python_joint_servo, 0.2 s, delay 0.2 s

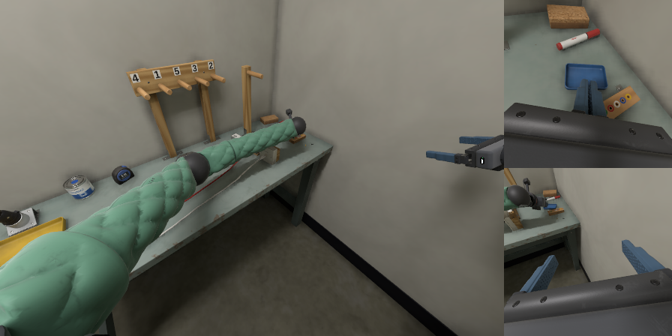R joints 3 49 28 127 -114 73 -14, 661 -533 264, 85 27 -46, 40 -89 22, 110. L joints 69 6 -73 62 15 -66 -111, 1090 -97 52, 81 9 -58, 11 -99 0, 3. Torso joints 609. Camera 146 3 576, 75 8 -65, 11 -99 -1
right.servo_j([0.060, 0.850, 0.483, 2.224, -1.996, 1.269, -0.251])
right.gripper.move(0.110)
left.servo_j([1.205, 0.099, -1.267, 1.074, 0.259, -1.157, -1.942])
left.gripper.move(0.003)
torso.move(0.609)

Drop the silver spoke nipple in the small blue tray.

right.servo_j([0.060, 0.850, 0.484, 2.225, -1.995, 1.269, -0.251])
left.servo_j([1.211, 0.043, -1.266, 0.890, 0.261, -1.015, -1.974])
left.gripper.move(0.000)
